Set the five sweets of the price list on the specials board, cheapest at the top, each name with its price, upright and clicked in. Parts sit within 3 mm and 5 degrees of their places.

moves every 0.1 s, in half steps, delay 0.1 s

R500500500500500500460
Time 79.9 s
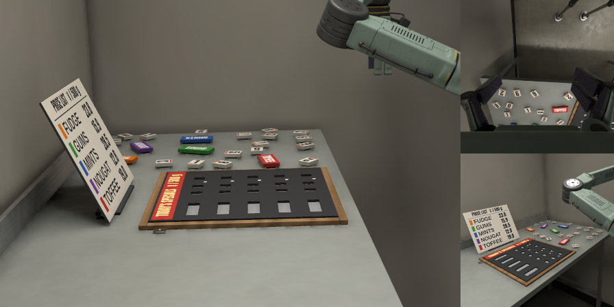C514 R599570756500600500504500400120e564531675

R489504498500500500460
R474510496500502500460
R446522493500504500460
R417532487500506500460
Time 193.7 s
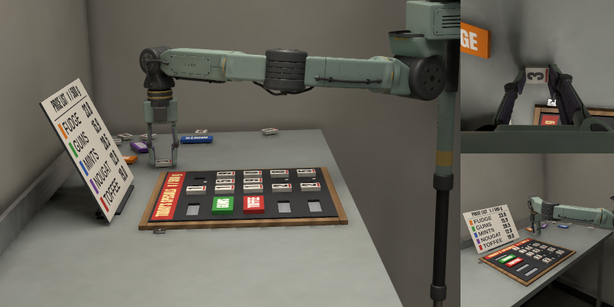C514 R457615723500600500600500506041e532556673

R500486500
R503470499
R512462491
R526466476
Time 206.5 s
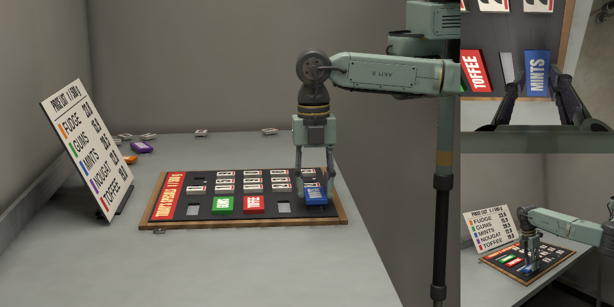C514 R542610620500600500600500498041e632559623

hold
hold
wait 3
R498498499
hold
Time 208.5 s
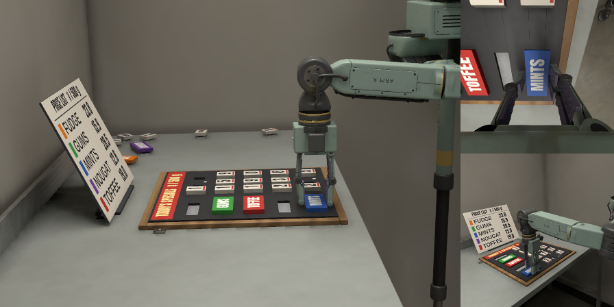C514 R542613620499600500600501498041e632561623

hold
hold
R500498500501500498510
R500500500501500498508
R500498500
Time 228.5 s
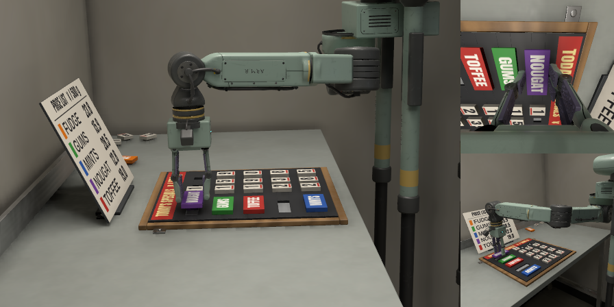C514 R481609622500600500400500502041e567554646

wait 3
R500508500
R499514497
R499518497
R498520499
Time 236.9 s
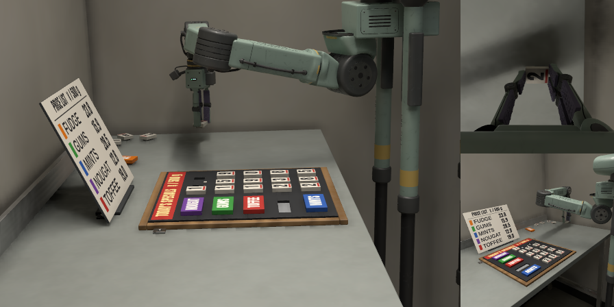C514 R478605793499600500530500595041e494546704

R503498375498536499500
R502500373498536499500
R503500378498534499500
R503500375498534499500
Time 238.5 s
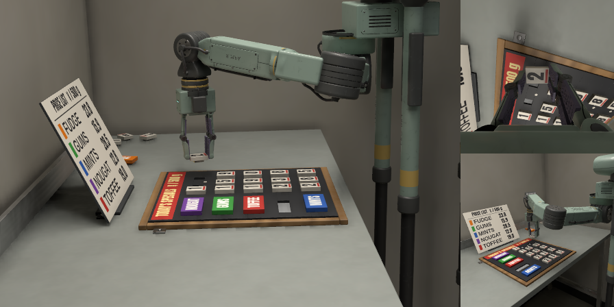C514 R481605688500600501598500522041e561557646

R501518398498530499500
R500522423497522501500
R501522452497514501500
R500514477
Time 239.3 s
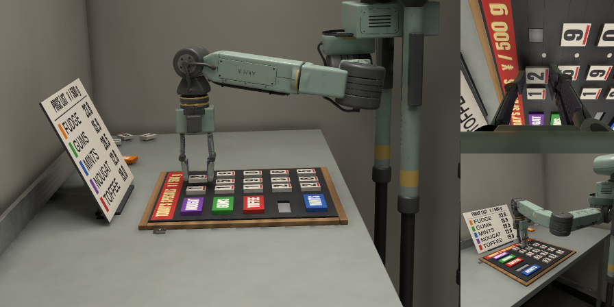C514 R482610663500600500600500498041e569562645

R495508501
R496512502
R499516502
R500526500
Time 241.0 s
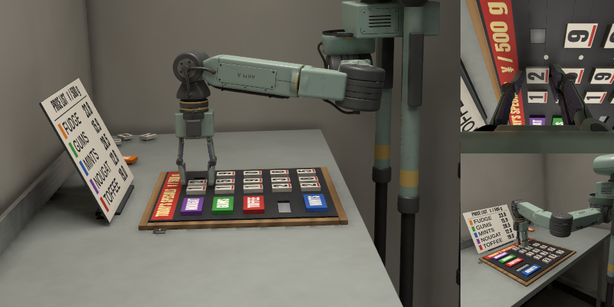C514 R481613663500600500600500498049e569563645

R500488500
R498476503500498500500
R492474516500492500500
R485476533500484500503
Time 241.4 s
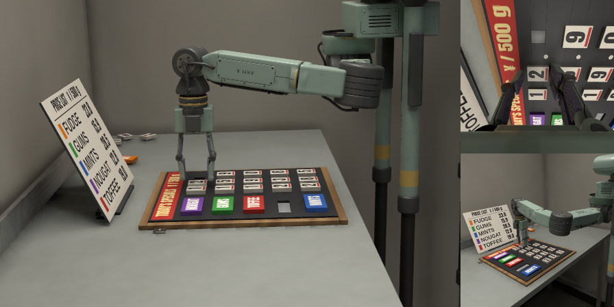C514 R481609664500600500600500499049e568562645

R475478562500472500500
R464480590500462500500
R456486609500454500500
R451490616500448500500
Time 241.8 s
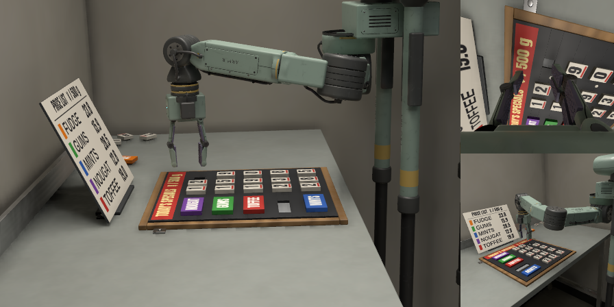C514 R475605679500600500598500522052e560557646

R449494619500446500500e409482531
R451498620502446501500e407488538
R451500620502446501500
R452500618502446501500
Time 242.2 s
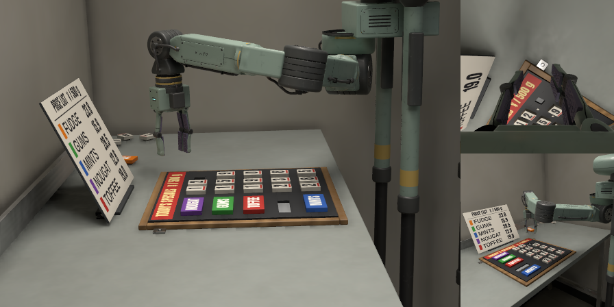C514 R464604704500600500582500557052e540553653

R451500624502444501500
R451500620500446500500
R449500619499446502500
R449500619501446503500
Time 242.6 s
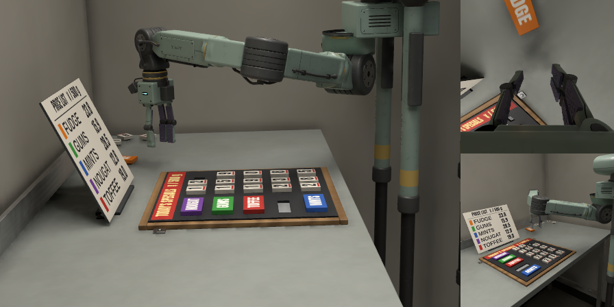C514 R453604730501600500553500585052e520549666

R452498618501446503500
R451500620502446501500
R451500620502446501500
R448500621501444503500
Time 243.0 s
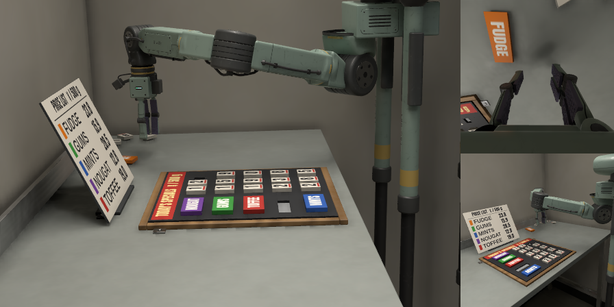C514 R443604756501600500516500599052e504546685

R448502621499444502500
R450504617501446503500
R450508622501446503500
R450512617501448503500
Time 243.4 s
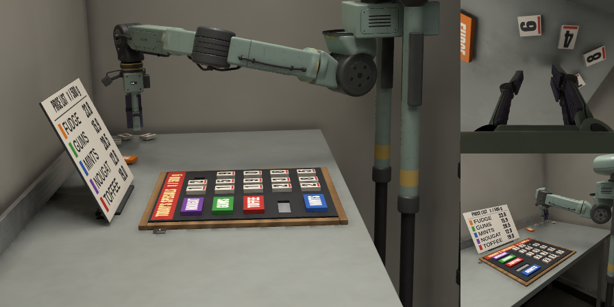C514 R432604782501600500476500597052e492546710

R453516609502450501500
R457518598501454503500
R468520572499466502500
R479520546501478503500
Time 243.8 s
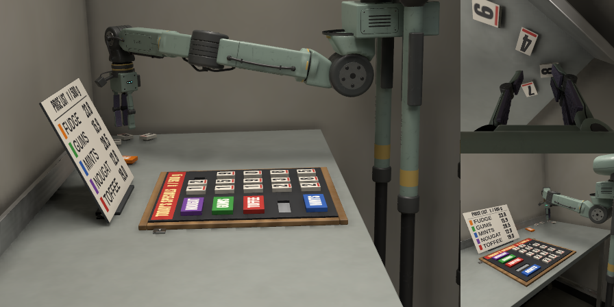C514 R423607805501600500444501583052e488550739

R486514520501488503500
hold
R498502499
hold
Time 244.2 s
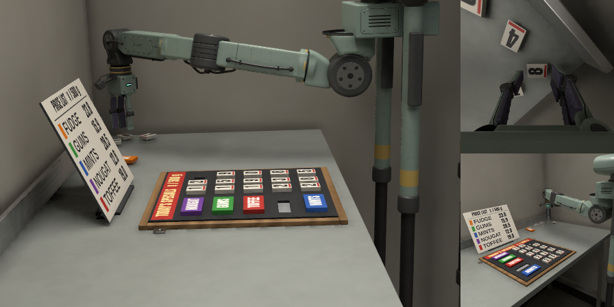C514 R421610809500600500438500578052e489553749

hold
R498512499
R498524499
R501526498
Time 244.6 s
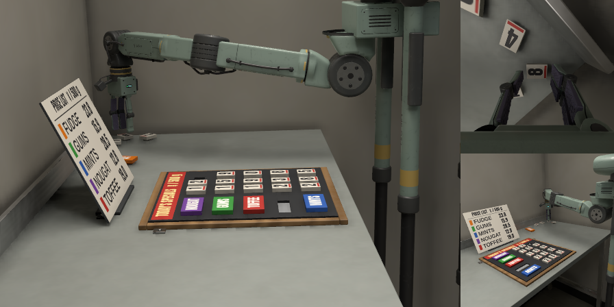C514 R421611809500600500438500579052e488553749

R500520500500500500481
R500514500
hold
hold
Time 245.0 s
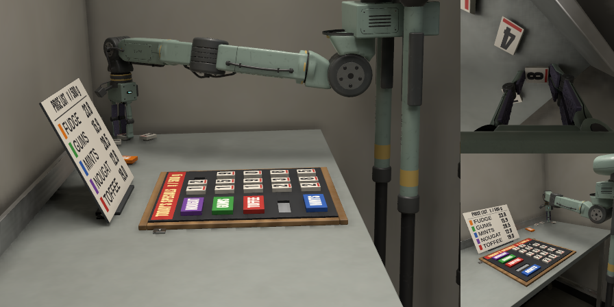C514 R421615809500600500438500579042e488555748

hold
hold
R500484500
R502470497500502500500
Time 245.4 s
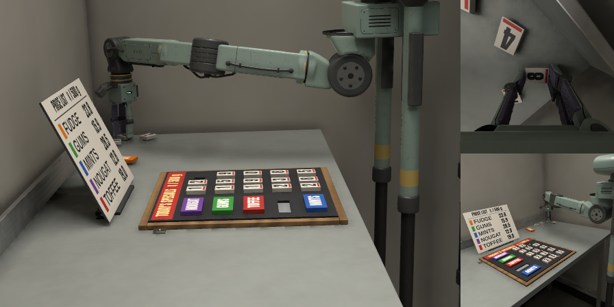C514 R421615809500600500438500579041e488555748

R508464484500508500500
R515466467500516500500
R527470439501530498500
R541474413501544498500
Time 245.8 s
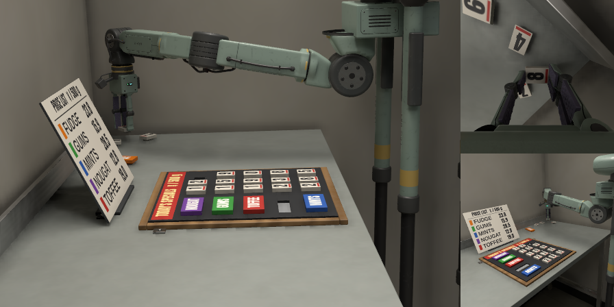C514 R423608804499600500445500584041e488551743

R549478392501552498500e513480363
R552486387499556497500e522492366
R555492381499560497500
R556496384499560497500
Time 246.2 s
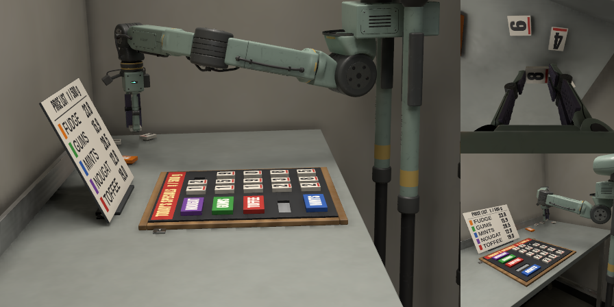C514 R434604781499600500481499598041e491547715

R554498383499560497500
R554500383499558497500
R554502383499558497500
R556502380498560499500
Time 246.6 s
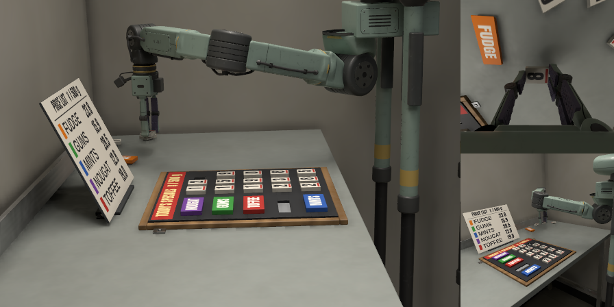C514 R446604756499600500525500597041e501546689

R554500383498560499500
R555500381499560497500
R555500381499560497500
R554500383499558497500
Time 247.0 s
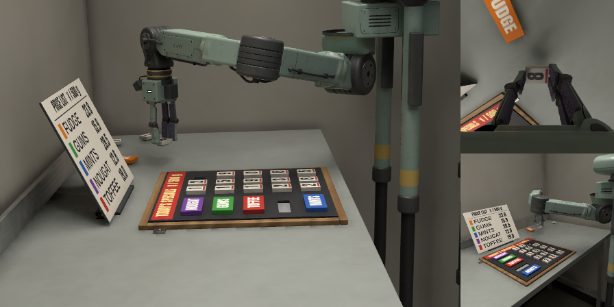C514 R458604731499600500564500577041e518548668

R553504380499560497500
R553506380499560497500
R554508383498558499500e598532449
R554512383500558500500
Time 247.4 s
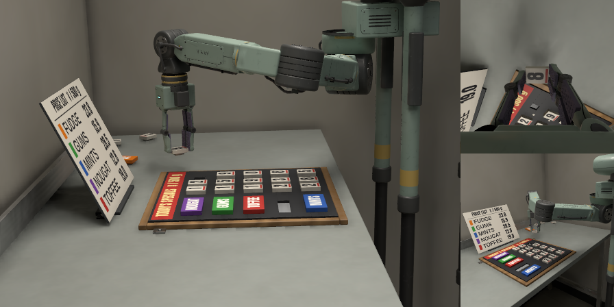C514 R469604706500600500590500543041e539553654

R551516388500556500500
R546518400499550497500
R533520429498536499500
R522522452498524499500
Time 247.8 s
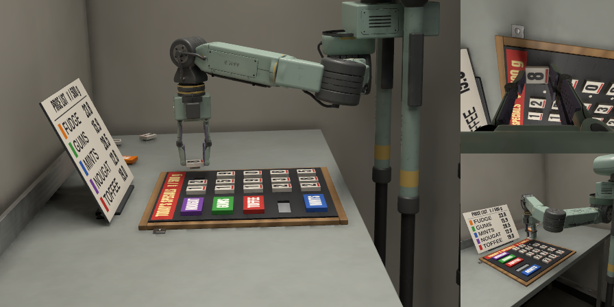C514 R480608684500600501600500506041e559560646

R510514476498514499500
hold
R500500500500500500500
hold
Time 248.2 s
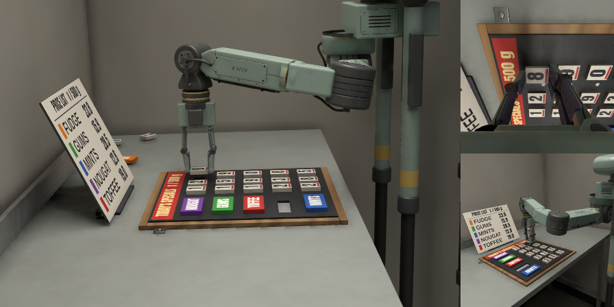C514 R482610680500600500600500498041e564562645

R499502502
R497506501
R497510501
R500514500
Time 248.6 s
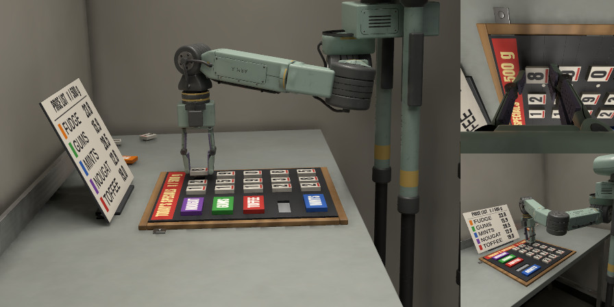C514 R481611680500600500600500498041e564562645

R500518500
R500524500
R500530500
R499534502
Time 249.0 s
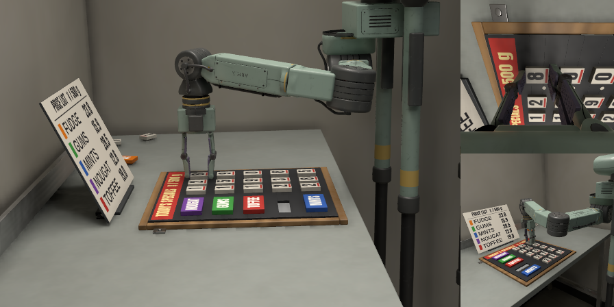C514 R482613680499600500600501498041e564563645

hold
R499518502
R499502502
R499498502
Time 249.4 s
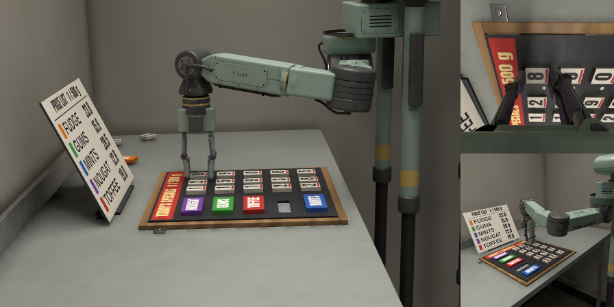C514 R482613680500600500600500498041e564563645

R499496502
hold
R499496502500500500490
R499496502500500500510
R499498502500500500508
hold
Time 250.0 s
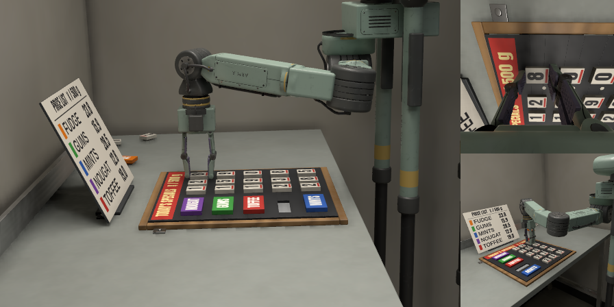C514 R482613680500600500600500498041e565563645

hold
R500498500
R500486500
R499476502500498500500
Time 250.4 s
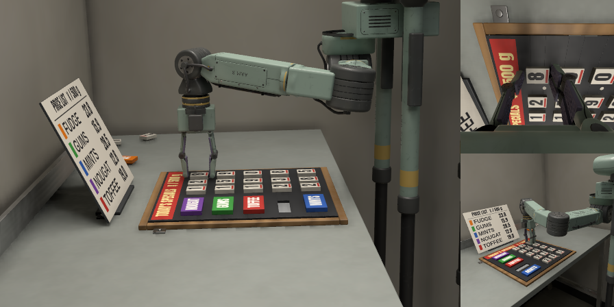C514 R481613680500600500600500498049e564563645

R493474515500492500500
R486476531501484498503
R472478558500470500500
R457480579500456500500
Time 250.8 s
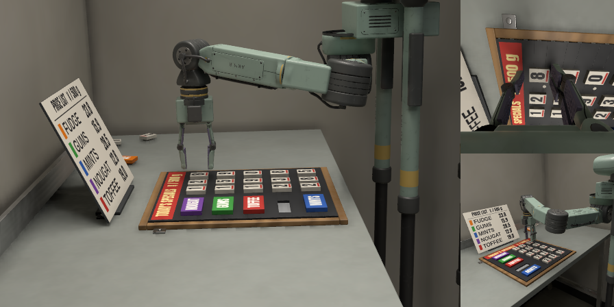C514 R480608683500600500600500504049e561560646

R444484593500448500500
R436490599500444500500
R430494598500442500500
R424496595502442501500e397486555
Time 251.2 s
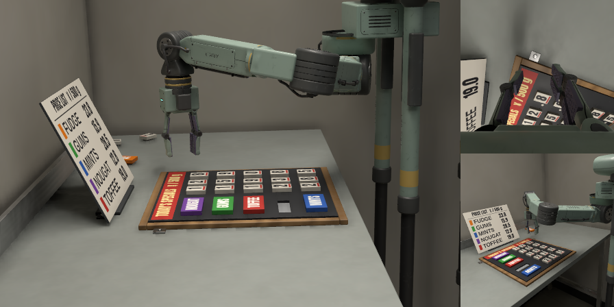C514 R469604701500600500592500539052e543554652

R420500587501442503500e404492559
R414506581501442503500
R408508575499442502500
R404512571499444502500
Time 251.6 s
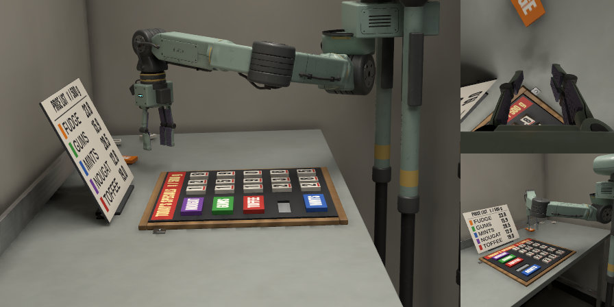C514 R452604721501600500567500574052e522551665

R407514561501448503500
R415518549501452503500
R433520534501462503500
R454522522501476503500
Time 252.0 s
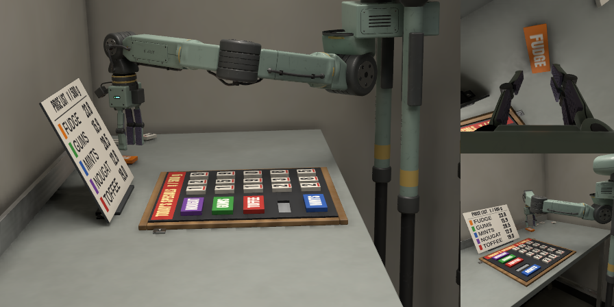C514 R432607734501600500534500594052e505551682

R477514507501488503500
hold
hold
R501500498500500500500
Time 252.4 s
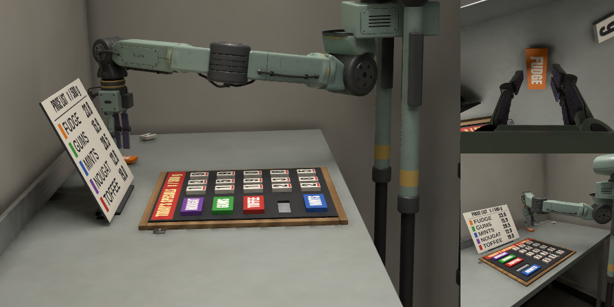C514 R426610737500600500523500597052e501553687

hold
R500504500
R498514499
R500524500500502500500
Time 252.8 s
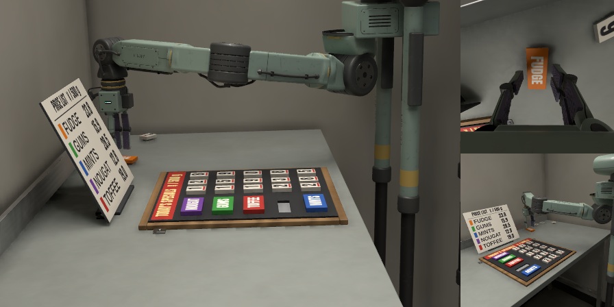C514 R426610737500600500523500597052e501553687

R500526500
R501522498500500500481
R500514500
R500506500
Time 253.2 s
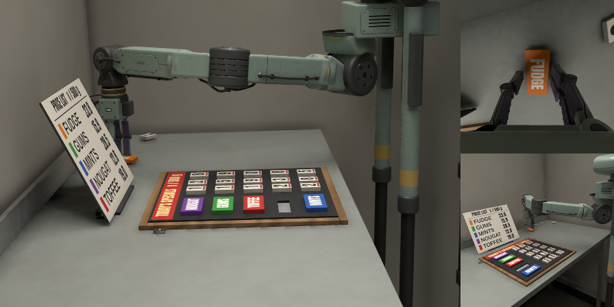C514 R426615737500600500524500597050e501555686

hold
hold
hold
hold
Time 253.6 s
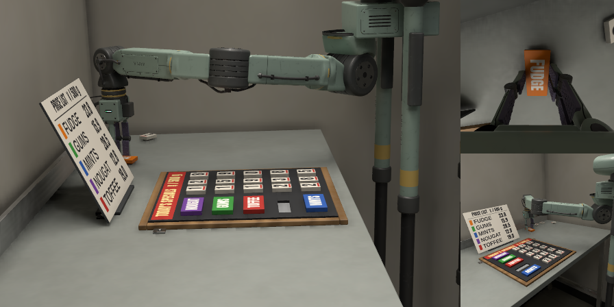C514 R426615737500600500524500597041e501556686

R500484500
R503468499
R514462492500494500500
R533468480500488500500
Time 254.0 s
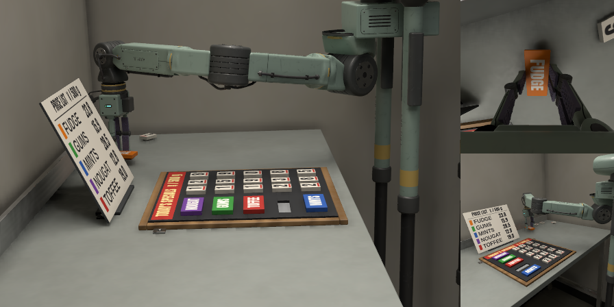C514 R427611737500600500523500597041e501554686

R561470464500478500500
R583474452500468500500
R598480438501462498500
R606486428499458497500
